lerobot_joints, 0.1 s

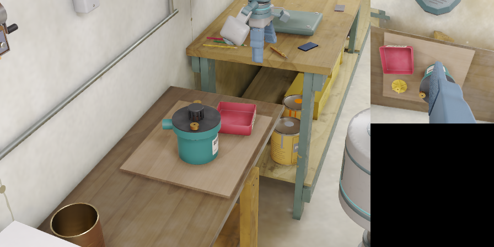R joints -10 4 113 0 63 10, 445 69 370, 0 0 -100, 0 100 0, 90. Torso joints 204. Base. Camera -58 1294 1017, 45 -70 -55, -86 -50 -6
{"j1.pos": -9.5, "j2.pos": 3.7, "j3.pos": 113.0, "j4.pos": 0.0, "j5.pos": 63.2, "j6.pos": 9.5, "grip.pos": 100, "t1.pos": 203.7, "forward.pos": 0.0, "left.pos": 0.0, "turn_left.pos": 0.0}

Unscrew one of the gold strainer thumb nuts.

{"j1.pos": -10.2, "j2.pos": 4.8, "j3.pos": 111.8, "j4.pos": 0.0, "j5.pos": 63.5, "j6.pos": 11.2, "grip.pos": 61, "t1.pos": 203.8, "forward.pos": -0.1, "left.pos": 0.3, "turn_left.pos": 0.0}
